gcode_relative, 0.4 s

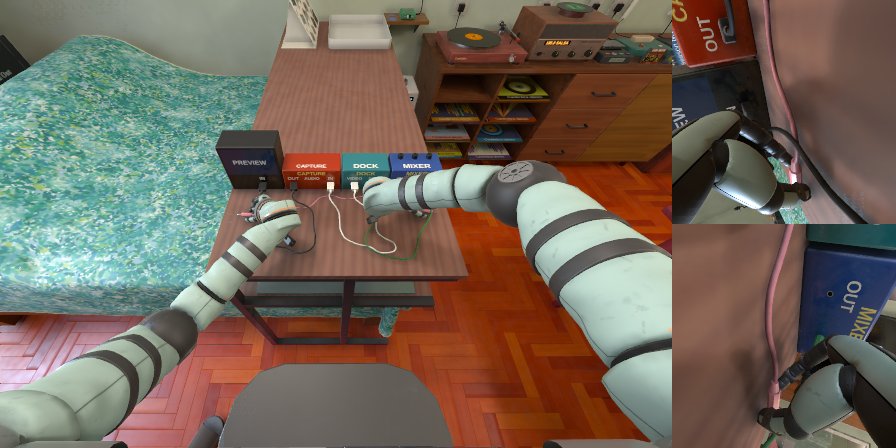R 572 -251 10, -21 -75 -63, 96 -27 0, 12, tips 12 22 104, 13 57 105, 5 37 62. L 559 238 10, 7 77 -63, -100 9 0, 12, tips 12 -22 105, 13 -57 106, 5 -37 62. Base. Head 0 49. Camera 115 0 571, 59 0 -81, 0 -100 0

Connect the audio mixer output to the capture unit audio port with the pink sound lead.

T1 G91 G1 X0.0 Y0.0 Z0.0 A0.0 B0.0 C0.0 S2.8
T1 M100 (thumb) -0.1 5.5 0.1
T1 M100 (index) 0.3 -5.9 0.3
T2 G91 G1 X0.0 Y0.0 Z0.0 A0.0 B0.0 C0.0 S0.0
T2 M100 (thumb) -0.1 -7.7 0.1
T2 M100 (index) 1.0 8.8 0.2
